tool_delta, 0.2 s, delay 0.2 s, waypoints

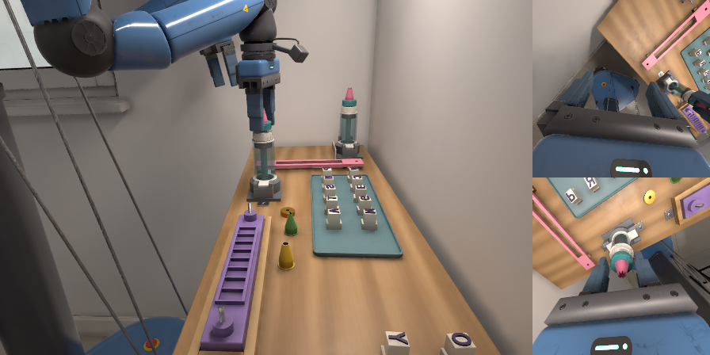R -15 155 701, 0 100 0, -39 0 -92, 46. L -109 94 940, 19 98 0, 52 -10 -85, 94. Base. Camera 312, -2 37 93, 100 5 0

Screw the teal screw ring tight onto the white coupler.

R500500501500500437486 L500500500500500500500 B500500500
